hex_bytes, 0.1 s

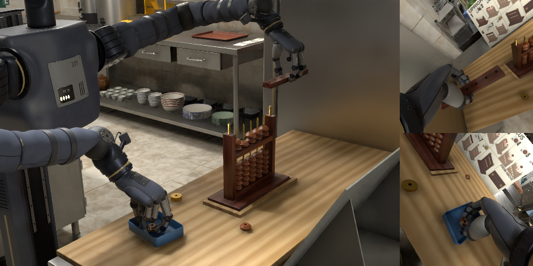R -125 580 1009, 0 100 0, 97 0 -26, 23, tips 15 28 124, 24 67 125, 6 65 125, -10 43 56, -22 42 51. L 243 356 1458, 0 100 0, -76 0 65, 23, tips 15 -27 124, 24 -65 126, 6 -65 125, -10 -43 56, -22 -42 51. Base. Camera 614, -1 34 94, 100 3 0

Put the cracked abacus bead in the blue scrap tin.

7FF7F87EA800800800ADD7FF7EB80080080080080080C7FF8017FE8287FC7F3834800800800800800800E94800800800800800800800800800800800800800800800800800800
